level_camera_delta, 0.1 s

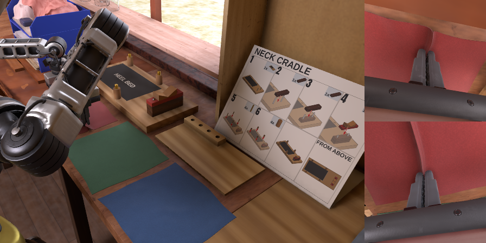R -319 614 913, 0 100 0, 80 0 59, 2. L -416 615 1045, 1 100 0, 81 -1 59, 2. Base. Camera 1517, 1 56 83, 100 -1 0

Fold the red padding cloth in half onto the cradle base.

R500503500500500500498 L500504500500500500502 B500500500
